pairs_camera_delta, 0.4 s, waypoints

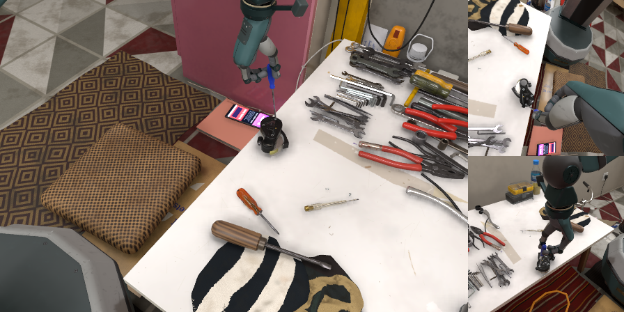R 75 -174 858, 51 36 78, -75 64 20, 0, tips 28 42 123, 18 60 107, 4 48 120. Camera 1086, 0 -64 -76

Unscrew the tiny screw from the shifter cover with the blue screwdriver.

position x=+3 y=-3 z=-5 rotation rx=+5.3 ry=+25.0 rz=+21.3 thumb thumb_x=-8 thumb_y=+3 thumb_z=-1 index index_x=+0 index_y=+0 index_z=+0 middle middle_x=+0 middle_y=-2 middle_z=-1
